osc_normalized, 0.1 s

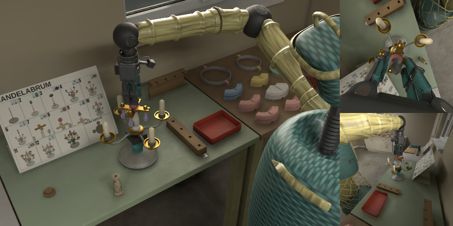R 714 52 293, 0 -1 -100, -60 80 -1, 39. Camera -168 734 1062, 57 -56 -61, -71 -71 -1

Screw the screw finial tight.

[-0.005, 0.002, 0.002, 0.000, 0.000, -0.142, 0.60]
